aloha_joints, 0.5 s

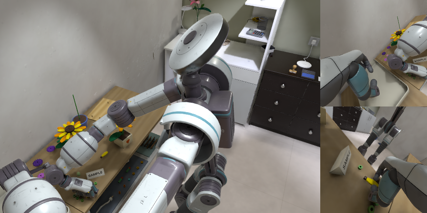R joints 74 -14 -98 44 -82 98 45, 526 236 -1, -3 0 -100, -96 -27 3, 7, tips 24 37 133, 27 74 135, 9 54 89. L joints 110 85 -100 112 91 -50 -3, 602 439 353, 0 0 -100, -87 49 0, 14, tips 24 -34 133, 26 -82 135, 9 -54 93. Torso joints 544. Base. Camera -88 828 1271, 24 -73 -64, -95 -31 0
[1.913, 1.478, -1.754, 1.957, 1.585, -0.870, -0.046, 0.12, 0.024, -0.034, 0.133, 0.026, -0.082, 0.135, 0.009, -0.054, 0.093, 1.293, -0.238, -1.705, 0.776, -1.425, 1.708, 0.778, 0.06, 0.024, 0.037, 0.133, 0.027, 0.074, 0.135, 0.009, 0.054, 0.089, 0.544, 0.000, 0.000, 0.000]

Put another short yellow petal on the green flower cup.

[1.913, 1.478, -1.754, 1.957, 1.585, -0.870, -0.045, 0.12, 0.024, -0.034, 0.133, 0.026, -0.082, 0.135, 0.009, -0.054, 0.093, 1.308, -0.222, -1.696, 0.818, -1.416, 1.717, 0.804, 0.04, 0.024, 0.039, 0.132, 0.026, 0.073, 0.135, 0.009, 0.054, 0.089, 0.544, 0.000, 0.000, 0.000]
